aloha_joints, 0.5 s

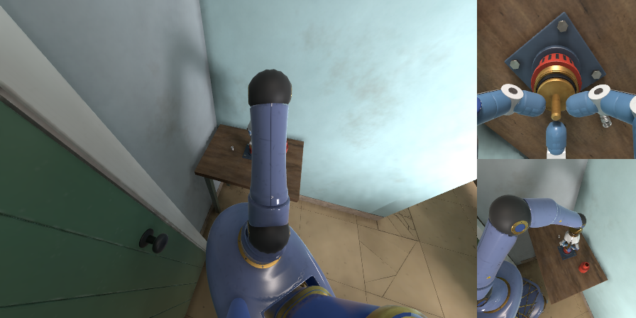R joints 24 35 -7 97 6 48 -102, 488 -240 904, 1 0 -100, 38 93 0, 21, tips 0 -19 132, 16 9 132, -16 9 132. Torso joints 530. Base. Camera 5 117 1545, 52 -28 -81, -47 -88 0
[0.421, 0.615, -0.125, 1.690, 0.103, 0.837, -1.777, 0.15, 0.000, -0.019, 0.132, 0.016, 0.009, 0.132, -0.016, 0.009, 0.132, 0.530, 0.000, 0.000, 0.000]

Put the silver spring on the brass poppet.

[0.307, 0.628, -0.113, 1.600, 0.090, 0.918, -1.630, 0.21, 0.000, -0.023, 0.132, 0.019, 0.012, 0.132, -0.020, 0.011, 0.132, 0.530, 0.000, 0.000, 0.000]
